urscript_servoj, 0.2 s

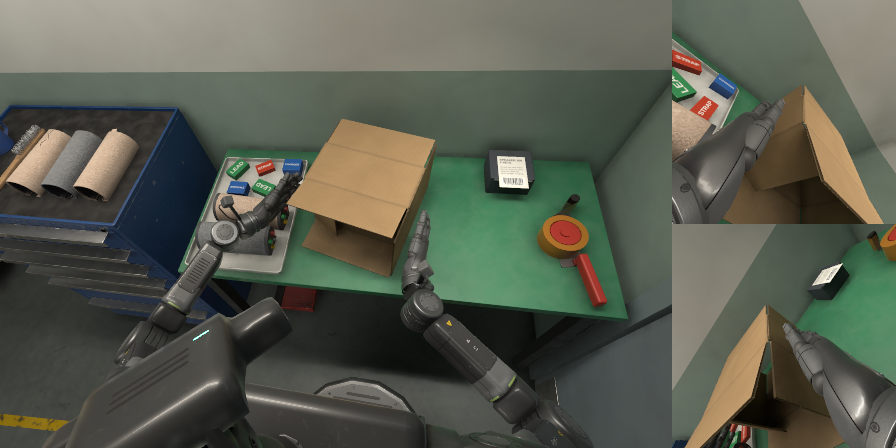R joints 16 32 -48 113 -32 -43 162, 501 -69 161, 64 76 -9, 74 -65 -19, 28, tips 55 104 75, 26 140 101, 4 153 102, -18 145 97, -40 123 85. L joints 23 37 -26 84 106 -28 29, 565 169 162, 19 -98 -9, -96 -20 19, 29, tips 55 -104 74, 27 -143 97, 4 -154 102, -18 -145 98, -40 -123 85. Torso joints 334. Base. Camera 32 -105 945, 51 19 -84, 17 -98 -12
servoj([0.2835, 0.5542, -0.8367, 1.9670, -0.5651, -0.7578, 2.8309]) # right
rq_move(181) # right
set_thumb([0.055, 0.104, 0.075]) # right
set_index([0.026, 0.140, 0.101]) # right
set_middle([0.004, 0.153, 0.102]) # right
set_ring([-0.018, 0.145, 0.097]) # right
set_little([-0.040, 0.123, 0.085]) # right
servoj([0.4020, 0.6471, -0.4557, 1.4727, 1.8514, -0.4870, 0.5079]) # left
rq_move(177) # left
set_thumb([0.055, -0.104, 0.074]) # left
set_index([0.027, -0.143, 0.097]) # left
set_middle([0.004, -0.154, 0.102]) # left
set_ring([-0.018, -0.145, 0.098]) # left
set_little([-0.040, -0.123, 0.085]) # left
set_torso([0.334])
set_base([0.000, 0.000, 0.0000])

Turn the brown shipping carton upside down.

servoj([0.2817, 0.5371, -0.8164, 1.9420, -0.5557, -0.7353, 2.8127]) # right
set_index([0.027, 0.143, 0.097]) # right
set_middle([0.004, 0.153, 0.101]) # right
servoj([0.4186, 0.6316, -0.4616, 1.4486, 1.8488, -0.4914, 0.5002]) # left
set_base([0.000, 0.000, -0.0001])
